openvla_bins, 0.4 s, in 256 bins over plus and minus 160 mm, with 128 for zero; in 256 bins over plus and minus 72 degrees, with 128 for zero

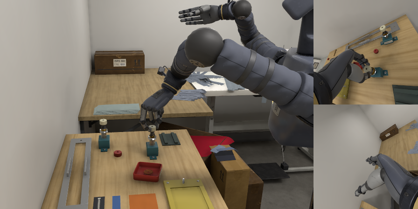R 117 -367 1300, -97 22 -14, -20 -29 94, 96, tips 15 -12 123, 21 106 124, 4 106 125, -13 107 122, -28 104 102. L -16 75 1110, -1 94 33, 86 -16 49, 17, tips 15 -30 124, 24 -62 126, 5 -62 125, -10 -41 57, -21 -40 52. Base. Camera 545, 1 -94 -33

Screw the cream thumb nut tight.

128 128 128 128 128 128 255 128 128 128 128 128 128 128 128 128 128 128 128 128 128 128 128 128 129 127 205 155 7 128 128 128 128 128 128 128 128 128 128 128 128 128 128 128 128 128 128
